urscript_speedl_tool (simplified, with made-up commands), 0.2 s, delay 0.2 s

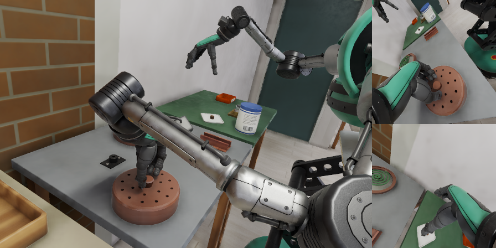R 80 140 919, 0 100 -1, -86 0 51, 96, tips 15 -12 123, 21 106 124, 4 106 125, -13 107 122, -28 104 102. L -35 307 428, 0 100 -1, -34 -1 -94, 38, tips 15 -20 125, 21 -72 125, 4 -73 125, -13 -74 122, -28 -78 110. Camera 372, 6 38 92, 99 -15 0

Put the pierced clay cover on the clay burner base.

right: speedl(in_tool([0.000, 0.000, 0.000, 0.00, 0.00, 0.00]), a=5)
right: rq_move(0)
right: set_thumb([0.000, 0.000, 0.000])
right: set_index([0.000, 0.000, 0.000])
right: set_middle([0.000, 0.000, 0.000])
right: set_ring([0.000, 0.000, 0.000])
right: set_little([0.000, 0.000, 0.000])
left: speedl(in_tool([0.000, 0.000, 0.004, 0.00, 0.00, 0.00]), a=5)
left: rq_move(191)
left: set_thumb([0.000, -0.016, 0.000])
left: set_index([0.000, 0.016, 0.000])
left: set_middle([0.000, 0.016, 0.000])
left: set_ring([0.000, 0.016, 0.000])
left: set_little([0.000, 0.012, 0.000])
